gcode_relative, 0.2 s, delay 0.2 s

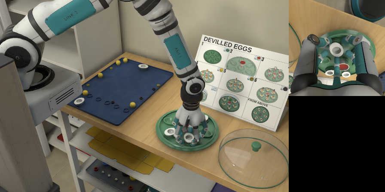R 405 -380 34, 0 0 -100, 61 79 0, 55, tips 0 -35 147, 33 -11 147, 21 29 147, -21 29 147, -33 -11 147. Base. Camera -402 -757 867, 66 47 -58, 56 -83 -4

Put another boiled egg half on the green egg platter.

G91 G1 X-2.8 Y41.5 Z14.8 A0.0 B0.0 C0.2 S60.1
